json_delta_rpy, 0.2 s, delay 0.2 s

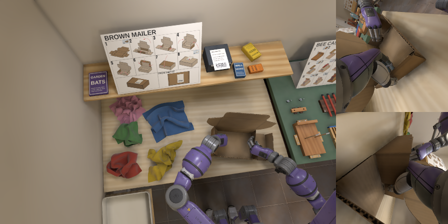R 527 -107 32, 79 -13 -59, 16 99 0, 0, tips 15 40 124, 21 53 126, 4 53 125, -13 51 122. L 565 115 48, 41 11 -90, 13 97 18, 25, tips 15 -28 123, 21 -67 124, 4 -68 124, -13 -65 122. Base. Camera 377 407 1216, 32 -3 -95, -13 -99 -1

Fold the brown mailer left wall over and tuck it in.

{"left": {"position": {"x": 0.5, "y": 2.4, "z": -3.1}, "rotation": {"roll": 1.3, "pitch": -0.3, "yaw": 0.1}, "grip": 0.03, "thumb": {"thumb_x": 0.4, "thumb_y": -4.9, "thumb_z": -2.1}, "index": {"index_x": -0.3, "index_y": 3.7, "index_z": -0.8}, "middle": {"middle_x": 0.0, "middle_y": 2.7, "middle_z": -0.5}, "ring": {"ring_x": 0.0, "ring_y": 1.6, "ring_z": 0.0}}}
